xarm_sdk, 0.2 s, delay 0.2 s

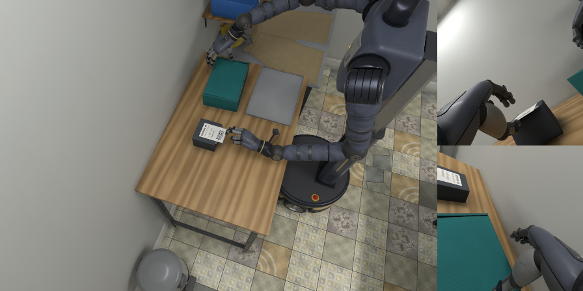R 661 -20 154, 6 7 -100, 69 72 9, 96, tips 15 -12 123, 21 105 124, 4 106 125, -12 107 122, -28 105 102. L 469 325 98, 90 6 -44, -44 -3 -90, 33, tips 15 -23 124, 24 -70 125, 6 -72 125, -10 -40 66, -22 -39 59. Base. Camera 258 923 1217, 19 -42 -89, -92 -39 -1
right.set_servo_cartesian([660.7, -19.8, 153.6, 174.8, 0.0, 136.5])
right.set_gripper_position(850)
right.move_thumb(14.9, -11.9, 123.0)
right.move_index(21.1, 105.3, 124.0)
right.move_middle(4.1, 106.3, 125.3)
right.move_ring(-12.4, 106.7, 121.5)
right.move_little(-28.1, 104.7, 102.0)
left.set_servo_cartesian([468.6, 325.0, 98.0, -116.1, 0.0, -86.1])
left.set_gripper_position(290)
left.move_thumb(15.2, -23.3, 124.2)
left.move_index(23.5, -70.4, 125.2)
left.move_middle(6.0, -71.7, 124.9)
left.move_ring(-10.1, -40.2, 66.1)
left.move_little(-21.5, -39.2, 59.3)
base.move(0.0, 0.0, 0.0)

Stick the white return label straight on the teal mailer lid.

right.move_thumb(14.9, -12.2, 123.5)
right.move_middle(4.2, 106.0, 125.4)
right.move_ring(-12.3, 106.7, 121.5)
right.move_little(-28.1, 104.9, 102.1)
left.set_servo_cartesian([489.1, 326.3, 80.1, -115.0, 0.1, -86.1])
left.set_gripper_position(297)
left.move_thumb(15.2, -22.3, 124.7)
left.move_index(23.6, -71.0, 125.8)
left.move_middle(6.1, -70.8, 125.5)
left.move_ring(-10.2, -40.3, 66.0)
left.move_little(-21.3, -39.2, 59.0)
